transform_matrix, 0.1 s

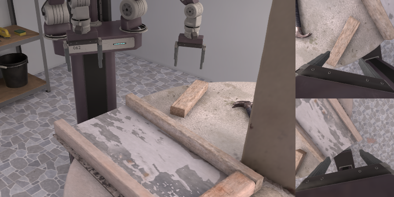R 448 -117 1018, 0 1 -100, 0 -100 -1, 110. L 329 386 916, -1 -1 -100, -49 -87 1, 110. Camera 1683 -257 1560, -83 27 -49, 30 95 2
right matrix: 1.000 0.001 -0.003 0.448 0.001 -1.000 0.008 -0.117 -0.002 -0.008 -1.000 1.018; gripper: 0.110
left matrix: 0.869 -0.495 -0.008 0.329 -0.495 -0.869 -0.009 0.386 -0.003 0.012 -1.000 0.916; gripper: 0.110

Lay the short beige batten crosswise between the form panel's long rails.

right matrix: 1.000 0.001 -0.001 0.462 0.001 -1.000 -0.001 -0.169 -0.001 0.001 -1.000 1.019
left matrix: 0.781 -0.624 -0.005 0.339 -0.624 -0.781 -0.002 0.398 -0.002 0.005 -1.000 0.878
